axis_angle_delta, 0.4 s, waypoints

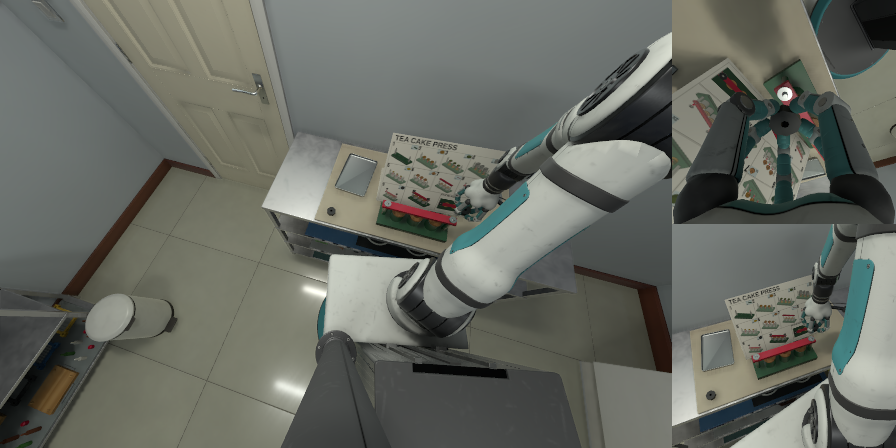R 397 -250 209, 0 0 -100, 16 99 0, 32, tips 0 -22 146, 24 -8 146, 14 20 146, -15 20 146, -22 -7 146. Base. Camera 1 189 920, 40 2 -91, 6 -100 0

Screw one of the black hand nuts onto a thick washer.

position: 0.0 0.0 -0.8; gripper: 1.7; thumb: 0.0 1.5 -0.7; index: -2.0 0.9 -1.1; middle: -1.4 -1.8 -1.2; ring: 1.6 -1.7 -1.3; little: 2.2 0.5 -1.3
